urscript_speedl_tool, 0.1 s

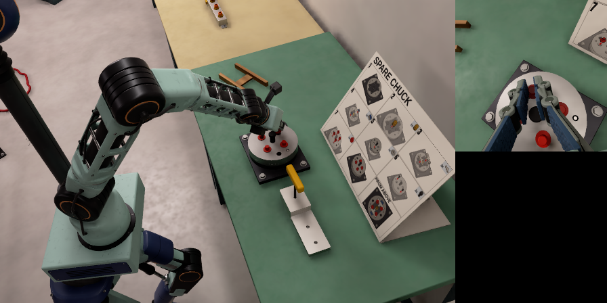R 36 918 905, 28 80 54, 89 0 -46, 12. Base. Camera 1015, -9 75 66, 99 12 0

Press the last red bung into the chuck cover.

speedl(in_tool([-0.013, -0.001, 0.019, 0.00, 0.00, 0.00]), a=5)
rq_move(255)
set_base([0.000, 0.000, 0.00])
